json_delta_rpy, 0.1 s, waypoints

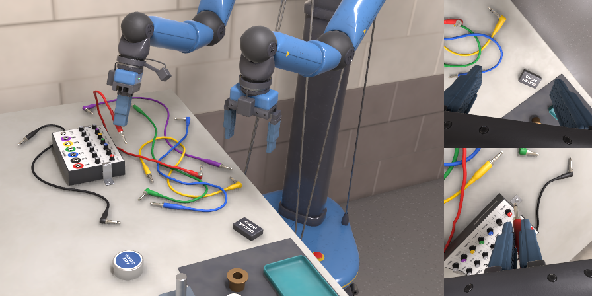R 667 -233 151, 37 3 -93, 85 39 35, 11. L 624 94 186, 0 0 -100, 0 100 0, 94. Camera 1691 582 858, -76 -40 -51, -49 87 5

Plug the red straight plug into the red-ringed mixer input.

{"right": {"position": {"x": 57.5, "y": -38.7, "z": 9.7}, "rotation": {"roll": -23.6, "pitch": 0.9, "yaw": 12.5}, "grip": 0.00}, "left": {"position": {"x": 0.1, "y": -0.4, "z": 0.2}}}
